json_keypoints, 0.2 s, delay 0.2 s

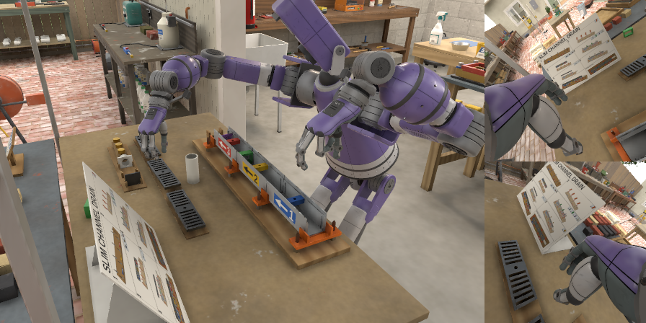R 644 -186 175, -4 8 -100, 88 48 0, 36, tips 15 21 125, 24 72 126, 6 73 126, -10 40 66. L 479 323 317, 0 0 -100, -99 17 0, 78, tips 15 0 124, 24 -93 125, 6 -93 125, -10 -40 66. Base. Camera 1082 850 728, -52 -71 -47, -80 59 0
{"right": {"points": [648.1, -195.7, 294.7, 618.9, -199.8, 175.0, 668.2, -173.2, 175.2], "thumb": [14.7, 21.4, 124.8], "index": [23.8, 72.4, 125.6], "middle": [6.1, 72.5, 125.5], "ring": [-9.8, 40.4, 65.9]}, "left": {"points": [479.9, 323.1, 436.9, 431.2, 331.7, 317.1, 527.7, 314.8, 316.7], "thumb": [15.2, -0.3, 124.5], "index": [23.6, -93.3, 125.4], "middle": [6.3, -93.3, 125.3], "ring": [-9.9, -40.5, 66.3]}, "base": [0.0, 0.0, 0.000]}

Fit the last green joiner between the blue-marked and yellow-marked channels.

{"right": {"points": [645.9, -195.5, 296.0, 617.0, -199.5, 176.3, 666.4, -172.9, 176.6], "thumb": [14.7, 21.5, 124.8], "index": [23.7, 72.5, 125.6], "middle": [6.0, 72.6, 125.5], "ring": [-9.9, 40.8, 65.7]}, "left": {"points": [477.7, 323.6, 437.6, 428.8, 332.3, 317.8, 525.9, 315.3, 317.5], "thumb": [15.4, -0.3, 124.5], "index": [23.6, -93.5, 125.3], "middle": [6.3, -93.5, 125.3], "ring": [-9.9, -40.6, 65.5]}, "base": [81.1, -1.2, 0.150]}
